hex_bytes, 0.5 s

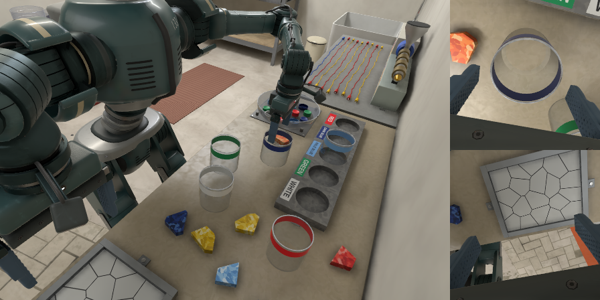R -177 329 198, 0 100 0, -52 0 -85, 110. L 197 465 670, -1 100 0, -52 0 -85, 102. Base. Camera 585, 5 64 77, 100 -7 0

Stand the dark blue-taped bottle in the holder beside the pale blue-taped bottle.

80080080080080080000083680AA8C8187F87FD13C800800800
